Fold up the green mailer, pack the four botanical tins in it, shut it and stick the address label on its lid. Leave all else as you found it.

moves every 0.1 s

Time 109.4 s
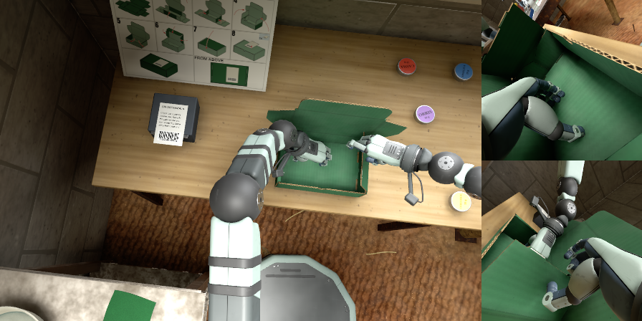C577 R575727305464591518418460541031t513509591i513570591m505536562r492534555e653651248 L551756306501600501401501511058t513496604i517425605m503426605r489425602e501660268

R486506502
R498502501
R520495498501500502500
R541491496502500503500
R553496494502501504500e535507469
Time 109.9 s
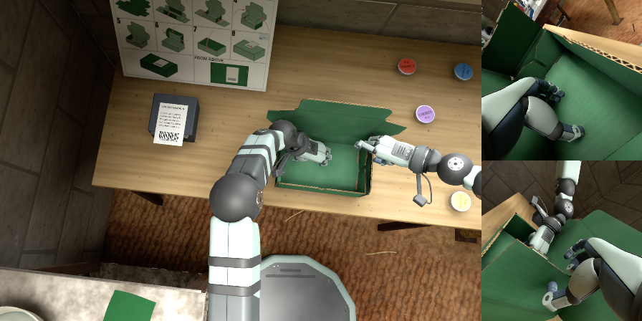C577 R583725304462590520419457541031t513509591i513570591m505536562r492534555e656650245 L551756306501600501401501511058t513496604i517425605m503426605r489425602e501660268

R554504493502500505500
R551515494502500505500
R545519495502500504500t500499500
R528499497
R510476499
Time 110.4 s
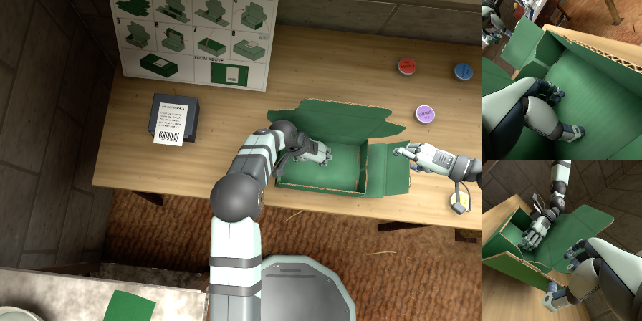C577 R604727301456587523423451539031t513509591i513570591m505536562r492534555e668657233 L552756306501600501401501511058t513496604i517425605m503426605r489425602e501660268

R499476501
R499491501
R500500501
hold
hold
Rt500499503i500502504m500500504r500500501
